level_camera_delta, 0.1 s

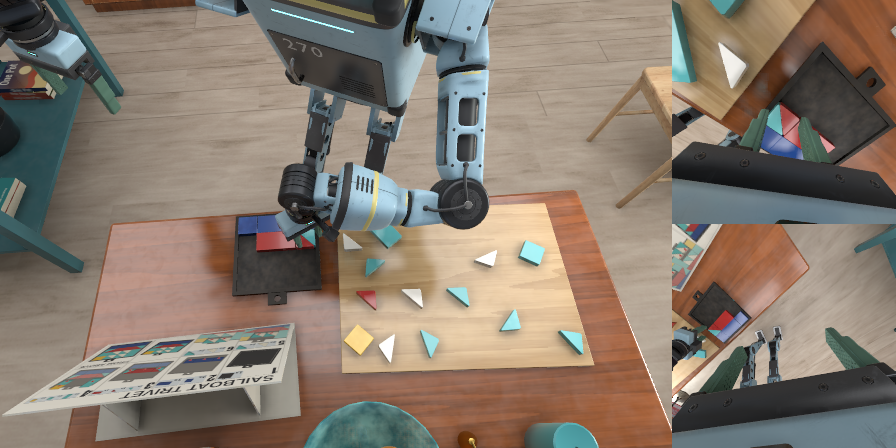R -451 510 516, 0 100 0, -91 0 41, 110. L -85 847 397, 1 100 -2, -86 0 -52, 42. Camera 918, -2 89 45, 100 2 0

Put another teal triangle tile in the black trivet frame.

R500500500 L519494493500518500500
